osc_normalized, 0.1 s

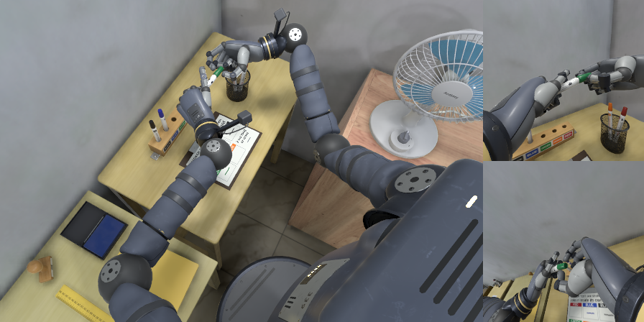R 598 -248 252, -14 96 -24, 99 13 -6, 12, tips 18 27 107, 18 65 108, 7 44 65, -10 42 57, -22 41 52. L 618 -217 192, 50 -64 -59, -82 -12 -56, 0, tips 62 -95 84, 23 -43 55, 5 -47 63, -12 -44 55, -29 -45 53. Base. Camera 192 112 869, 28 -34 -90, -72 -70 4

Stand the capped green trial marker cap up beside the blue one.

[-0.009, 0.007, 0.023, -0.031, -0.026, -0.059, 0.72, 0.000, 0.009, 0.001, 0.000, 0.000, 0.000, 0.000, -0.002, 0.010, 0.000, 0.000, 0.000, 0.000, 0.000, 0.000, 0.000, -0.007, 0.000, 0.000, 0.000, 0.000, 1.00, 0.000, 0.000, 0.000, 0.000, 0.000, 0.000, 0.000, 0.000, 0.000, 0.000, 0.000, 0.000, 0.000, 0.000, 0.000, 0.000, 0.000, 0.000]
